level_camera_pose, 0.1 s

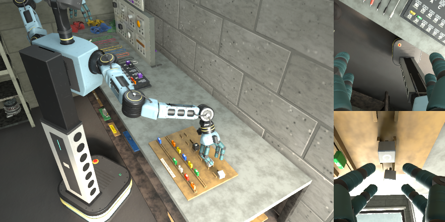R 221 900 780, 23 89 -38, 87 -2 49, 38, tips 19 -27 131, 19 27 131, -19 27 131, -19 -27 131. L -531 566 1635, 0 100 0, 86 0 -51, 112, tips 19 66 131, 19 -66 131, -19 -66 131, -19 66 131. Base. Camera 1828, 1 63 78, 100 -1 0
R555725445523589462587498549038t500500500i500500500m500500500r500500500 L367642659500600500586500449112t500500500i500500500m500500500r500500500 B500500500

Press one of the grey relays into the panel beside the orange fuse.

R555726445524589462587498549039i500501500
